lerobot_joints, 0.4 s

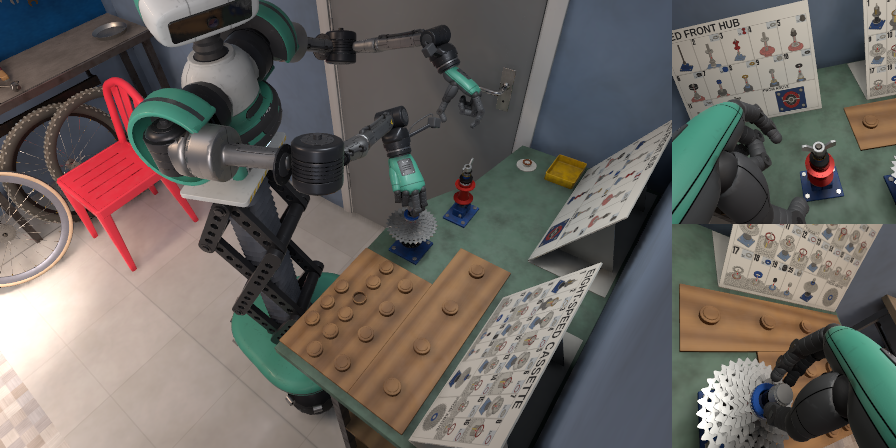R joints 91 5 -110 88 68 -101 143, 449 -3 169, 2 -2 -100, 52 -85 3, 22, tips 16 27 125, 24 62 124, 6 66 125, -10 43 56, -22 42 51. L joints 38 52 -27 101 73 -67 23, 526 214 271, -8 -42 -90, -98 20 -1, 40, tips 15 -9 117, 15 -85 118, 6 -43 75, -9 -40 66, -21 -39 60. Torso joints 402. Base. Camera 567 -792 995, -26 62 -74, 95 28 -10
{"right_j1.pos": 91.4, "right_j2.pos": 5.2, "right_j3.pos": -109.9, "right_j4.pos": 87.9, "right_j5.pos": 67.6, "right_j6.pos": -101.0, "right_j7.pos": 143.1, "right_grip.pos": 23, "right_thumb_x.pos": 15.7, "right_thumb_y.pos": 27.3, "right_thumb_z.pos": 124.6, "right_index_x.pos": 23.9, "right_index_y.pos": 62.2, "right_index_z.pos": 124.3, "right_middle_x.pos": 6.1, "right_middle_y.pos": 66.0, "right_middle_z.pos": 125.0, "right_ring_x.pos": -10.1, "right_ring_y.pos": 43.4, "right_ring_z.pos": 55.8, "right_little_x.pos": -22.2, "right_little_y.pos": 42.0, "right_little_z.pos": 50.8, "left_j1.pos": 37.6, "left_j2.pos": 52.2, "left_j3.pos": -26.6, "left_j4.pos": 100.6, "left_j5.pos": 73.4, "left_j6.pos": -67.1, "left_j7.pos": 23.2, "left_grip.pos": 42, "left_thumb_x.pos": 15.3, "left_thumb_y.pos": -8.5, "left_thumb_z.pos": 117.0, "left_index_x.pos": 14.7, "left_index_y.pos": -84.6, "left_index_z.pos": 118.5, "left_middle_x.pos": 6.4, "left_middle_y.pos": -43.4, "left_middle_z.pos": 74.7, "left_ring_x.pos": -9.5, "left_ring_y.pos": -40.4, "left_ring_z.pos": 65.5, "left_little_x.pos": -20.9, "left_little_y.pos": -38.9, "left_little_z.pos": 59.7, "t1.pos": 401.8, "forward.pos": 0.0, "left.pos": 0.0, "turn_left.pos": 0.0}

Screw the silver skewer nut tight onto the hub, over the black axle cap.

{"right_j1.pos": 99.0, "right_j2.pos": 19.4, "right_j3.pos": -117.3, "right_j4.pos": 109.2, "right_j5.pos": 49.8, "right_j6.pos": -74.9, "right_j7.pos": 112.3, "right_grip.pos": 32, "right_thumb_x.pos": 14.9, "right_thumb_y.pos": 23.0, "right_thumb_z.pos": 123.9, "right_index_x.pos": 23.9, "right_index_y.pos": 68.3, "right_index_z.pos": 124.8, "right_middle_x.pos": 6.1, "right_middle_y.pos": 69.2, "right_middle_z.pos": 124.9, "right_ring_x.pos": -10.1, "right_ring_y.pos": 40.0, "right_ring_z.pos": 62.6, "right_little_x.pos": -21.3, "right_little_y.pos": 39.5, "right_little_z.pos": 56.6, "left_j1.pos": 37.7, "left_j2.pos": 52.2, "left_j3.pos": -26.6, "left_j4.pos": 100.6, "left_j5.pos": 73.4, "left_j6.pos": -67.2, "left_j7.pos": 23.2, "left_grip.pos": 42, "left_thumb_x.pos": 15.8, "left_thumb_y.pos": -9.0, "left_thumb_z.pos": 117.0, "left_index_x.pos": 15.1, "left_index_y.pos": -84.1, "left_index_z.pos": 118.0, "left_middle_x.pos": 6.4, "left_middle_y.pos": -43.4, "left_middle_z.pos": 74.6, "left_ring_x.pos": -9.5, "left_ring_y.pos": -40.4, "left_ring_z.pos": 64.6, "left_little_x.pos": -20.7, "left_little_y.pos": -38.8, "left_little_z.pos": 59.7, "t1.pos": 400.8, "forward.pos": 0.0, "left.pos": 0.1, "turn_left.pos": 0.0}
